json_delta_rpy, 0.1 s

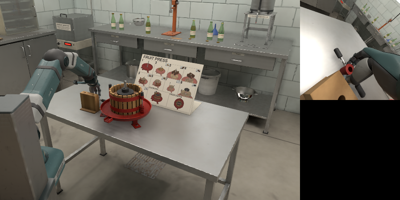R 783 -87 32, 0 0 -100, 99 -14 0, 37, tips 15 20 124, 21 72 125, 4 72 125. Base. Camera -631 -428 716, 90 0 -44, 0 -100 1

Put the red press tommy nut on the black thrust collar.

{"arm": {"grip": 0.32, "thumb": {"thumb_x": 0.1, "thumb_y": 1.4, "thumb_z": 0.0}, "index": {"index_x": 0.0, "index_y": -2.0, "index_z": 0.0}, "middle": {"middle_x": 0.0, "middle_y": -1.5, "middle_z": 0.0}}}
